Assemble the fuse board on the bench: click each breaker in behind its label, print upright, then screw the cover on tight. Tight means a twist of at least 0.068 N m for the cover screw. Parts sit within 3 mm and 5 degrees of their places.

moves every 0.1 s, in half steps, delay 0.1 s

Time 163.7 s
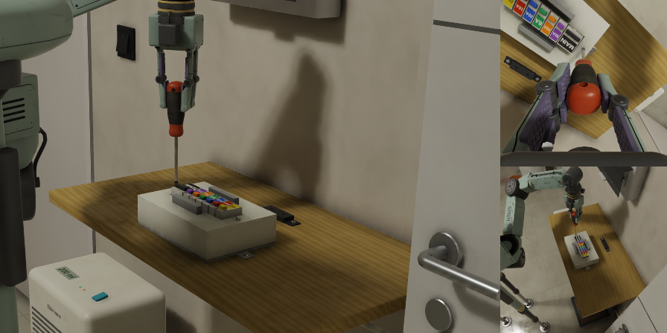C517 R470582611500600500406500535030e389560613

R500510500500624500500e511530517
R501510501499610501500e505516509
R500502500499562501500e500498500
R500494500499502501500
R499492501500444500500e486466480
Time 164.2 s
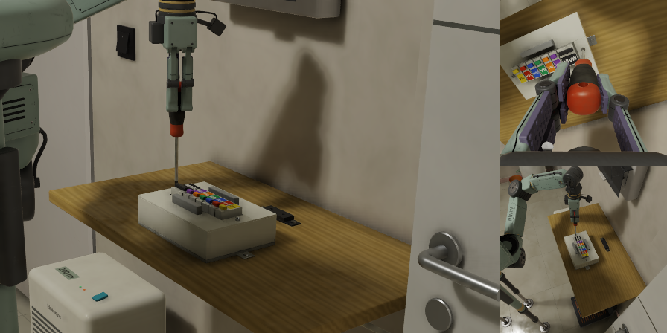C517 R470582611500600500472500596030e391563615

R497494500500402500500e475448466
R497498500500382500500e473440457
R500500500500380500500e481456468
R500500500500378500500e492480486
R500500500500380500500e496496496
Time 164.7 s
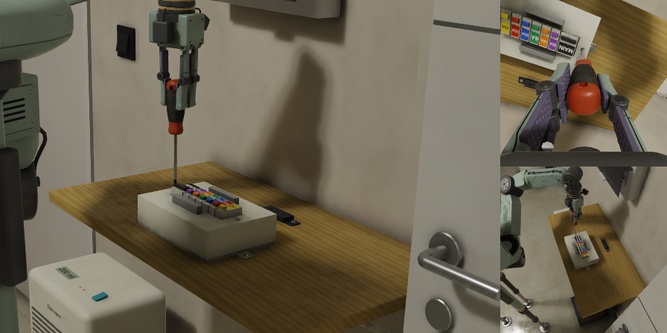C517 R470581611500600500410500543030e386552607

R500500500500380500500e499500499
R499498499500378500500e499500499
R499500499500382500500e499498499
R500500500500380500500e499498499
R500500500500380500500e500498500
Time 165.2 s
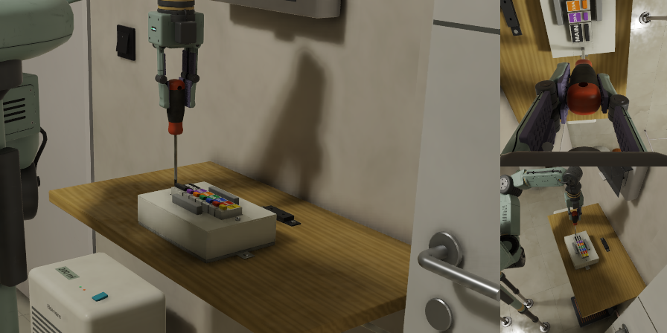C517 R470581611500600500422500438030e385551606

R501500499500380500500e500500500
R501500499500378500500e500500500
R501500499500378500500e500500500
R500500500500376500500e501500501
R500500500500380500500e501502501
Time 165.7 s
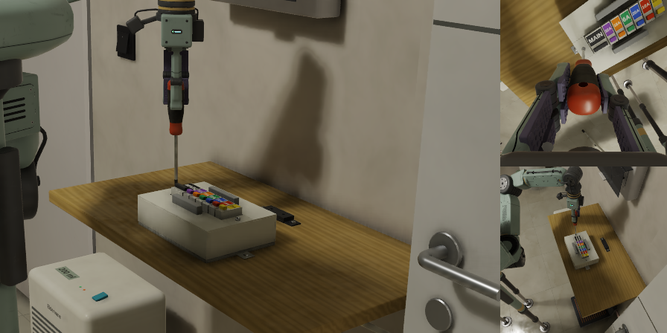C517 R470581610500600500522500402030e385550606

R500500500500380500500e503504503
R501498499500380500500e500500500
R501498499500378500500e501500501
R500502500500384500500e501506504
R501510501500400500500e497506503
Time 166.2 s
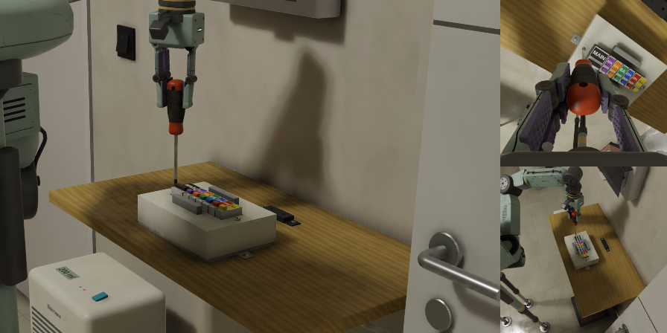C517 R470581610500600500597500477030e386551606

R501514501500426500500e500514508
R499512501500460500500e501514510
Re500510506
R499510501499498501500
hold
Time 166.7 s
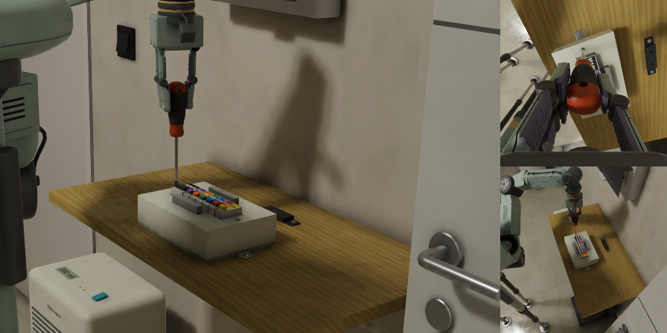C517 R470582610501600500594499533030e386553608

R500510500499508501500
R500510500499550501500
R500510500501594501500
R499510501499616501500e514538526
R499510501499620501500e505520511
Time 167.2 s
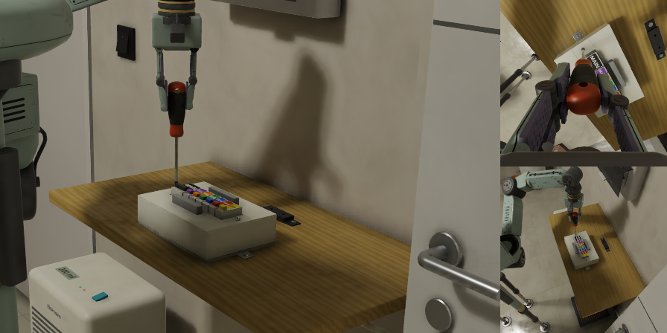C517 R470582610501600501600499500030e388558611

R497510500500622500500e500510506
R499510501501622501500e500506503
R499510501500620503500e497502500
R499510501501620501500e496500498
R499510501500622500500e500506503
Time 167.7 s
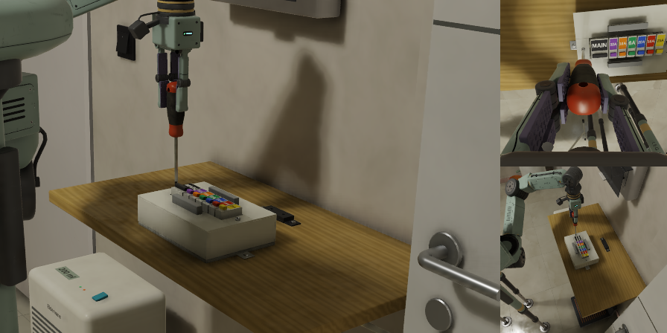C517 R470582610501600500546500411030e389560613

R500510503499622501500e500506503
R500510503500622503500e499498499
R499510501501622501500e494496497
R499510501500622500500e497502500
R500510503500622500500e499504501
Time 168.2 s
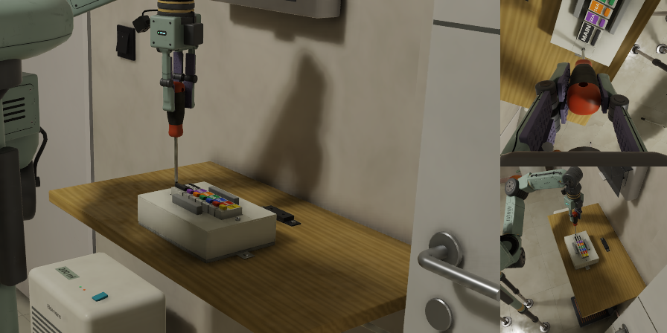C517 R470582610501600500443501418030e388560612

R501510501501620501500e500506503
R501510501501622501500e500504503
R501510501500624500500e497500500
R500510503499624501500e499504501
R501510501500620500500e503512506
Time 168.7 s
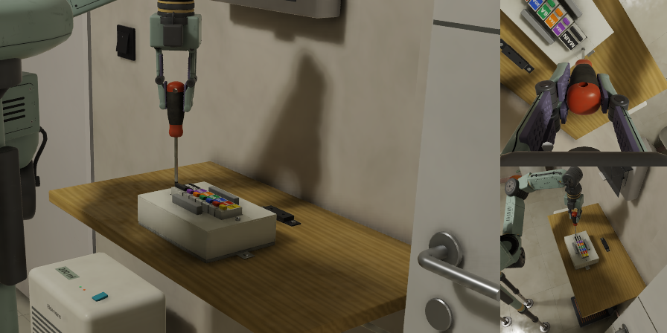C517 R470582611501600500401501515030e388560613

R501510501500620500500e514530517
R501510501500620500500e514530517
R501510501499610501500e505514509
R500502500500564500500e499498499
R500494500500506500500
